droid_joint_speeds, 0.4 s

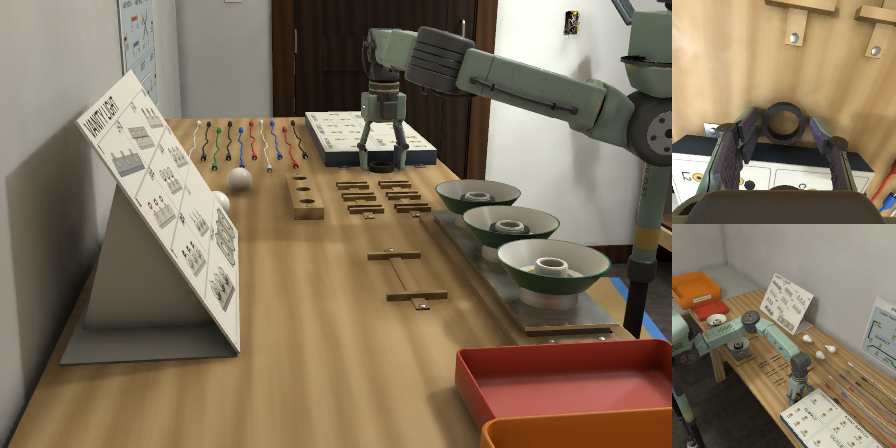R joints 16 106 94 85 74 88 -10, 525 -488 869, 0 0 -100, 100 0 0, 67. Torso joints 608. Base. Camera 1029 1040 1253, -24 -92 -31, -97 25 1

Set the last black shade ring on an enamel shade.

[0.00, 0.00, 0.00, 0.00, 0.00, 0.00, -0.02, 0.60, 0.000, 0.000, 0.000, 0.000]
